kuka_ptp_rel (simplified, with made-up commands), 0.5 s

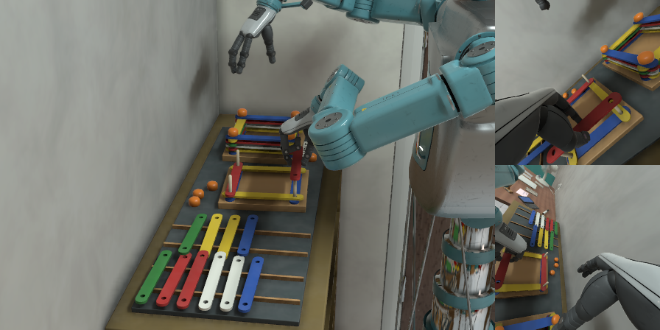R joints 81 50 -59 96 88 -74 -7, 524 -211 282, 1 0 -100, 64 77 0, 96, tips 15 -12 123, 21 106 124, 4 106 125. L joints 66 5 -87 105 26 -100 92, 409 -53 97, -1 0 -100, -100 -2 1, 9, tips 15 -30 124, 15 -62 125, 7 -45 63. Torso joints 388. Base. Camera 317 1619 834, 11 -91 -41, -99 -12 -1

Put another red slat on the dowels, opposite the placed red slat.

L: PTP_REL {A1 -0.69, A2 0.05, A3 -0.57, A4 -0.64, A5 -0.80, A6 0.84, A7 0.09}
L: GRIP(0.0)
